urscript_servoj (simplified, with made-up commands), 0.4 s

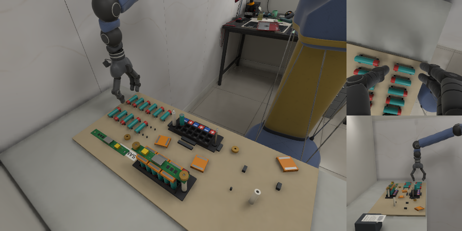R joints 107 74 -127 75 -72 9 -92, 652 -840 59, -2 0 -100, -100 -5 2, 75, tips 0 -49 177, 15 48 178, -15 48 178. Torso joints 714. Base. Camera 1147 -312 529, -64 -37 -67, -46 88 -5
servoj([1.8644, 1.2915, -2.2100, 1.3072, -1.2627, 0.1647, -1.6061])
rq_move(130)
set_thumb([0.000, -0.049, 0.177])
set_index([0.015, 0.048, 0.178])
set_middle([-0.015, 0.048, 0.178])
set_torso([0.714])
set_base([0.000, 0.000, 0.0000])

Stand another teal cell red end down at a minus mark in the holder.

servoj([1.8488, 1.2906, -2.2081, 1.3077, -1.2503, 0.1657, -1.5942])
set_index([0.015, 0.049, 0.178])
set_base([0.000, 0.000, 0.0003])
